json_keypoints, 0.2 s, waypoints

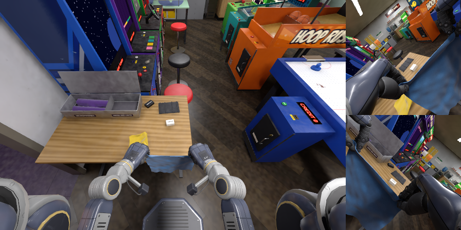R 335 -86 241, 32 13 -94, 87 35 34, 0, tips 15 37 125, 22 49 125, 5 47 126, -12 47 122, -28 49 110. L 335 118 242, 32 -13 -94, -87 35 -34, 0, tips 14 -41 124, 17 -52 126, 4 -47 125, -13 -47 122, -28 -71 109. Base. Head 0 52. Camera 105 0 835, 62 0 -79, 0 -100 0
{"right": {"points": [297.0, -101.3, 354.0, 326.6, -89.0, 237.9, 344.0, -82.0, 244.8], "thumb": [14.8, 36.8, 125.2], "index": [22.1, 48.7, 125.1], "middle": [4.7, 47.2, 125.7], "ring": [-12.4, 47.4, 122.0], "little": [-27.6, 49.4, 109.6]}, "left": {"points": [297.1, 133.6, 354.7, 326.8, 121.9, 238.6, 344.2, 115.0, 245.4], "thumb": [14.2, -41.4, 124.1], "index": [17.2, -52.2, 125.9], "middle": [4.1, -47.0, 125.4], "ring": [-12.5, -47.2, 121.8], "little": [-27.5, -70.9, 109.2]}, "base": [0.0, 0.0, 0.000], "head": [-0.001, 0.908]}

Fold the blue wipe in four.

{"right": {"points": [297.3, -100.9, 355.1, 327.0, -88.7, 239.0, 344.4, -81.7, 246.0], "thumb": [17.9, 66.6, 112.5], "index": [19.5, 33.0, 118.1], "middle": [5.0, 39.9, 121.6], "little": [-27.5, 49.3, 109.5]}, "left": {"points": [297.3, 133.9, 355.7, 327.0, 122.3, 239.6, 344.5, 115.3, 246.5], "thumb": [18.2, -65.7, 112.9], "index": [19.2, -36.1, 119.5], "middle": [4.8, -40.1, 121.6], "ring": [-12.5, -47.7, 121.8], "little": [-27.5, -70.5, 109.2]}}
